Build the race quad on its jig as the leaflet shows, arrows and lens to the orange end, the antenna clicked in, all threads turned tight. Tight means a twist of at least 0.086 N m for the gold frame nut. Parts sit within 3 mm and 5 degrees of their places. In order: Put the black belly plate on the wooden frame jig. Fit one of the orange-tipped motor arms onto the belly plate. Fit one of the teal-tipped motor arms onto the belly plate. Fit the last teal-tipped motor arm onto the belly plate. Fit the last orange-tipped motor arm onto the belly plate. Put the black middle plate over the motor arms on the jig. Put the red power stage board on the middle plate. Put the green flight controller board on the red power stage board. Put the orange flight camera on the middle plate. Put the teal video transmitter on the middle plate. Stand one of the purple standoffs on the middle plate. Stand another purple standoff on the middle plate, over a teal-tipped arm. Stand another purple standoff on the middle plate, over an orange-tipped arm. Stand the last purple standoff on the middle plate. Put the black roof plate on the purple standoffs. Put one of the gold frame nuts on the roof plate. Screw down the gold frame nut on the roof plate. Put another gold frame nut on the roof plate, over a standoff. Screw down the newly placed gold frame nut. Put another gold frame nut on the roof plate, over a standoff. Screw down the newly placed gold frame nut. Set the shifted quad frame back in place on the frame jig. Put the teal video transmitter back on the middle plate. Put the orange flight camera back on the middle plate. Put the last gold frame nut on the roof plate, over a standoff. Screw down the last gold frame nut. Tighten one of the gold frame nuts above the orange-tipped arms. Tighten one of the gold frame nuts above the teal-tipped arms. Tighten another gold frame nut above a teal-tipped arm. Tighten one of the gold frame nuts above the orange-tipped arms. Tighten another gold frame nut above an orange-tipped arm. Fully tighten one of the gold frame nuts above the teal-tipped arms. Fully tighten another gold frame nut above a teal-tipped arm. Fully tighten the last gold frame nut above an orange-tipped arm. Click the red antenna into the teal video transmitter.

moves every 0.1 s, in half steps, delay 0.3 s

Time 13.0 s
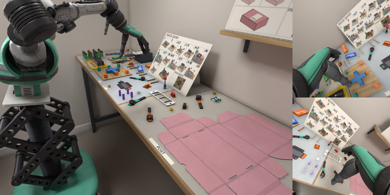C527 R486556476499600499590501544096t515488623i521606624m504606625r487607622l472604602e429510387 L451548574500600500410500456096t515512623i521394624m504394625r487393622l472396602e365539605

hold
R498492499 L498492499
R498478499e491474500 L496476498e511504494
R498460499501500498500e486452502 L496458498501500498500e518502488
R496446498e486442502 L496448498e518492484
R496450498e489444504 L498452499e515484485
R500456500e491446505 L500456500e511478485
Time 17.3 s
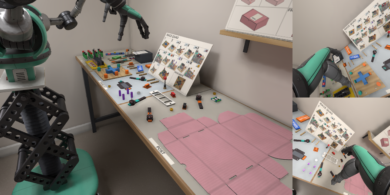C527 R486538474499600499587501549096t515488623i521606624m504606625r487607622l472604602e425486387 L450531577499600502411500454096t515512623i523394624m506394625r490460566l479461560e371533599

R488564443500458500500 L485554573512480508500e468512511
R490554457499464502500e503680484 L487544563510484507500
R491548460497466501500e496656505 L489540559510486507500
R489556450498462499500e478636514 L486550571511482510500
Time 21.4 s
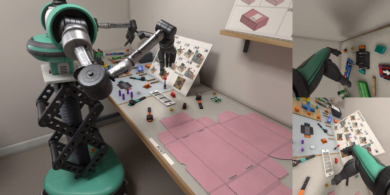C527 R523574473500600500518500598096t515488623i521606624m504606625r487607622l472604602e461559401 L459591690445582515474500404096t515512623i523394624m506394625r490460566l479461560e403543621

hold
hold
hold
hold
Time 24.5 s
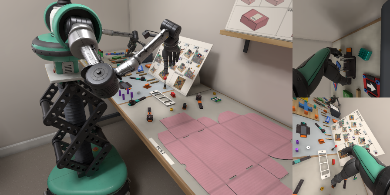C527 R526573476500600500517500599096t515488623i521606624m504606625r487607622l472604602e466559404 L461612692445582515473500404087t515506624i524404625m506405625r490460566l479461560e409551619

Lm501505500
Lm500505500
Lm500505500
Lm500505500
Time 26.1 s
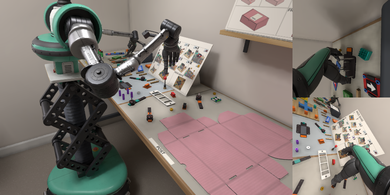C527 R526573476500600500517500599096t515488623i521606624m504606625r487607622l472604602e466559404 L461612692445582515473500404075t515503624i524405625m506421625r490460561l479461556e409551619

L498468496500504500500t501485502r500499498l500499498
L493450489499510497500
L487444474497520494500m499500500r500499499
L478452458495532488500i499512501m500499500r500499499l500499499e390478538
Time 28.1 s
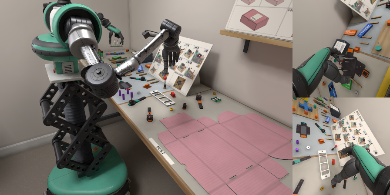C527 R526573476500600500517500599096t515488623i521606624m504606625r487607622l472604602e466559404 L440579641500599511400499507073t515502625i524404625m506424624r489458556l478458551e337519618

L493488480492518502500
hold
L499498497
hold
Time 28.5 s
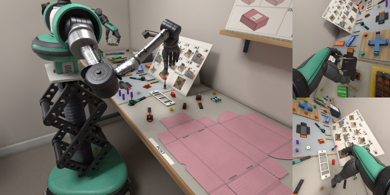C527 R526573476500600500517500599096t515488623i521606624m504606625r487607622l472604602e466559404 L437574632500600501405500532073t515502625i524404625m506424624r489458556l478458551e335519616

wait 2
B500496500
B500489500
Lt501488501m500500501r500499500 B499482500
L504496493500502500500 B499475500
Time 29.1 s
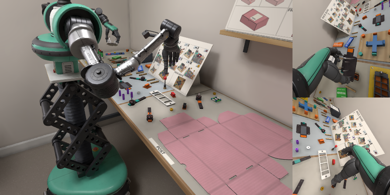C527 R526573476500600500517500599096t515488623i521606624m504606625r487607622l472604602e466559404 L436574631500600500406500534073t515502625i524404625m506424624r489458556l478458551e336520617

B500468499
B500462499
B499458500
B499453500
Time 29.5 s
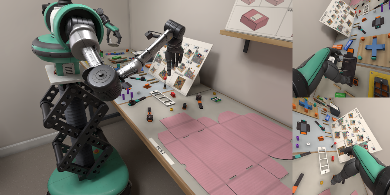C527 R530573468500600500517500599096t515488623i521606624m504606625r487607622l472604602e469559398 L440574624500600499406500535074t515502625i524404625m506423625r490457556l478458551e339520611

B500449499
B500445499
B499443500
B499442500
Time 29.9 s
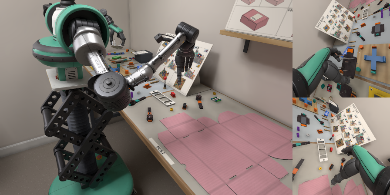C527 R539573452500600500517500598096t515488623i521606624m504606625r487607622l472604602e478559382 L450574607500600499406500535074t515502625i524404625m506423625r490457556l478458551e348520595

B499441499
B499441499
B499442499
B499445500
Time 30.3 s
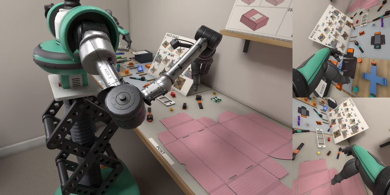C527 R551574429500600500518500598096t515488623i521606624m504606625r487607622l472604602e489559361 L462574585500600500406500535074t515502625i524404625m506423625r490457556l478458551e360520574

B500448500
B500451499
B499456499
B499461500
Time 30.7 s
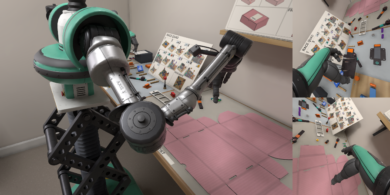C527 R563574408500600500518500598096t515488623i521606624m504606625r487607622l472604602e501559339 L474573563500600500406500535074t515502625i524404625m506423625r490457556l478458551e372520552

B500467500
B500473499
B500480499
B500487500
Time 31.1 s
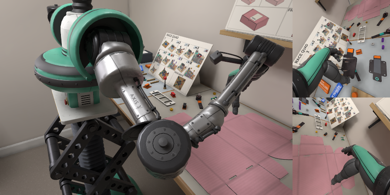C527 R572574391500600500518500598096t515488623i521606624m504606625r487607622l472604602e510559322 L484573547500600500406500535074t515502625i524404625m506423625r490457556l478458551e382520536

B500494500
hold
hold
hold
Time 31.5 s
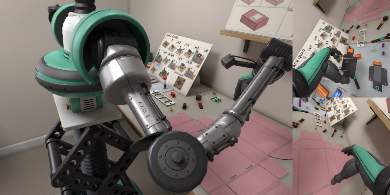C527 R576574384500600500518500598096t515488623i521606624m504606625r487607622l472604602e515559314 L488573541500600500406500535074t515502625i524404625m506423625r490457556l478458551e387520528

hold
hold
L493502505503500499500
L480506516506498497500
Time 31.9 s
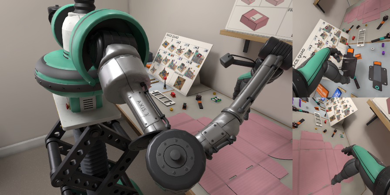C527 R576573385500600500518500598096t515488623i521606624m504606625r487607622l472604602e515559314 L487574541500600500406500535074t515502625i524404625m506423625r490457556l478458551e387520527

L463512529512496495500
L448518544520494493500i498513501
L430526559526494491500
L415530569531492490500
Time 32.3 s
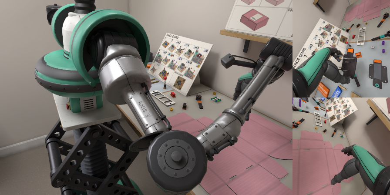C527 R576574385500600500518500598096t515488623i521606624m504606625r487607622l472604602e515559314 L485575543502600503406500535074t515502625i524404625m506423625r490457556l478458551e385519526

L408532577534492489500
L405534579535492490500
L405536579535490490500
L411536576535490490500
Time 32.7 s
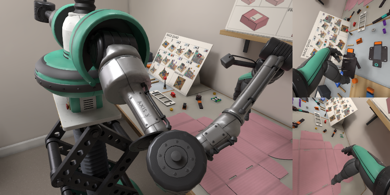C527 R576573385500600500518500598096t515488623i521606624m504606625r487607622l472604602e515559314 L469580557507597523405500530074t515502625i523404625m506423625r490457556l478458551e375513516

L424534565529492493500
L442536550523496497500
L464542530515498497500
L483548513
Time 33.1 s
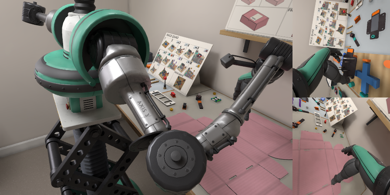C527 R576573385500600500518500598096t515488623i521606624m504606625r487607622l472604602e515559314 L449588575512587547403500523074t515502625i523404625m506423625r490457556l478458551e367515505

L495542504
L499528502502498501500
L500514500
L501504498500500500500
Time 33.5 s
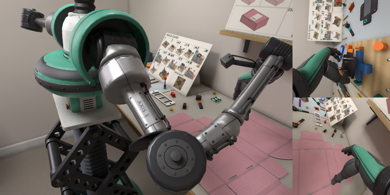C527 R576573385500600500518500598096t515488623i521606624m504606625r487607622l472604602e515559314 L442597580513583555402500522074t515502625i523404625m506423625r490457556l478458551e364522503

hold
hold
L498496499495500502500
L496494500486498504500
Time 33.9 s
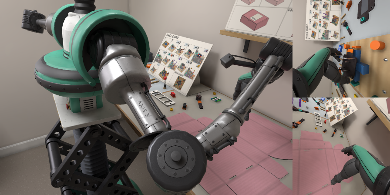C527 R576573385500600500518500598096t515488623i521606624m504606625r487607622l472604602e515559314 L442600581512582556402500521074t515502625i523404625m506423625r490457556l478458551e365524504

L493490501481498505500
L490490501475498507500
L493498501481498505500
L496508500491498504500
